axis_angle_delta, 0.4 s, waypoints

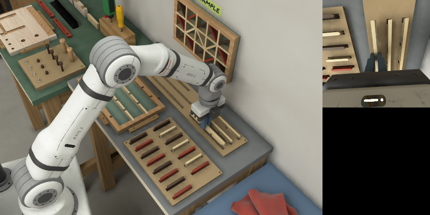R 620 119 32, 0 0 -100, 96 27 0, 7. Camera 195 -602 1049, 23 62 -75, 94 -34 0

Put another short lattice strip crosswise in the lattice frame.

position: -3.0 3.5 2.9; rotation: -0.03 0.01 1.00 14.8; gripper: 0.0
